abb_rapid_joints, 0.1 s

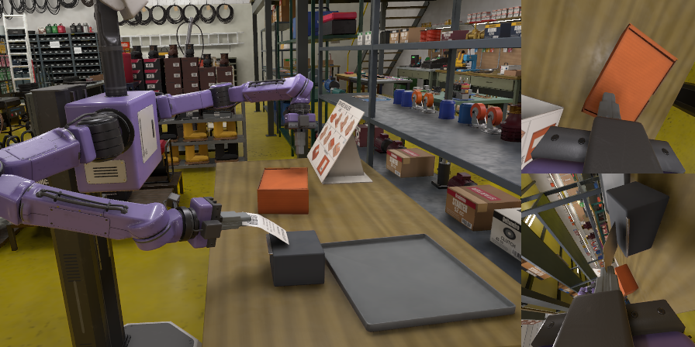R joints 96 128 64 126 -2 -34 2, 411 -407 133, 84 51 -18, -21 0 -98, 0. L joints 97 26 90 67 -40 -106 -2, 602 94 162, -3 -24 -97, -98 -20 8, 0. Torso joints 680. Base. Camera 427 -1260 486, 3 96 -28, 100 -4 -3
T_ROB_R: MoveAbsJ [95.5,127.8,63.9,126.1,-1.6,-34.1,2.2], vmax, fine, tool0;
T_ROB_R: g_MoveTo 0.1;
T_ROB_L: MoveAbsJ [97.0,25.5,90.4,67.3,-40.3,-106.3,-2.1], vmax, fine, tool0;
T_ROB_L: g_MoveTo 0.0;
Set_torso [679.8];
Set_base [0.0,0.0,0.0];

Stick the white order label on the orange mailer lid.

T_ROB_R: MoveAbsJ [94.9,124.1,63.8,134.3,-5.7,-19.1,0.1], vmax, fine, tool0;
T_ROB_L: MoveAbsJ [97.0,25.5,90.4,67.2,-40.3,-106.3,-2.1], vmax, fine, tool0;
Set_base [0.1,0.0,0.0];
